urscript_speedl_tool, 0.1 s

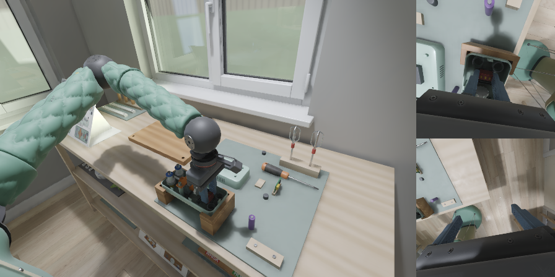R 308 235 127, 0 100 0, 74 0 -67, 110. L -31 461 412, 0 100 1, -60 1 -80, 29. Base. Camera 553, -4 54 84, 100 7 0

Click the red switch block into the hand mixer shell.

speedl(in_tool([0.000, 0.000, 0.000, 0.00, 0.00, 0.00]), a=5) # right
rq_move(0) # right
speedl(in_tool([0.000, 0.000, 0.000, 0.00, 0.00, 0.00]), a=5) # left
rq_move(154) # left
set_base([0.000, 0.000, 0.00])
